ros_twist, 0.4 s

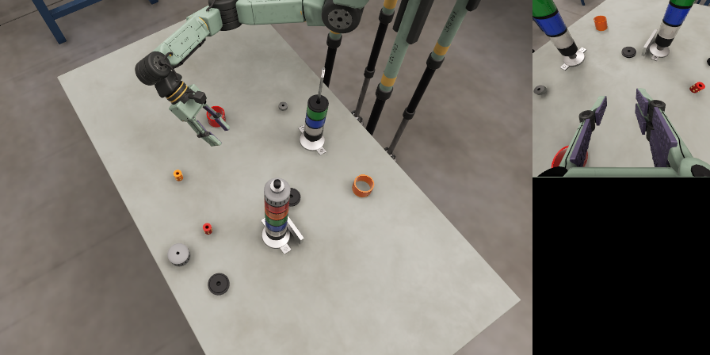R 698 75 130, -34 60 -72, 87 49 0, 46. Base. Camera 919 698 1117, -23 -39 -89, -84 54 -1

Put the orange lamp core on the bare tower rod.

twist: {linear: {x: 0.221, y: -0.047, z: -0.065}, angular: {x: 0.03, y: 0.03, z: -0.39}}
gripper: {position: 0.046}
cmd_vel: {linear: {x: 0.000, y: 0.000}, angular: {z: 0.000}}
